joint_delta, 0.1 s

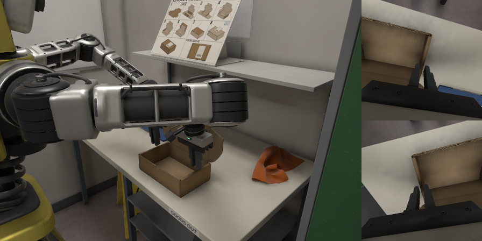R joints 92 37 -111 99 83 -68 62, 465 -160 96, 10 0 -100, -3 100 -1, 12. L joints 98 17 -120 92 92 -61 75, 460 57 96, 10 0 -100, -2 100 0, 12. Torso joints 449. Base. Camera -51 -666 550, 61 69 -39, 75 -66 0

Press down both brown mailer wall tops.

L500500500500500500501500 B500500500
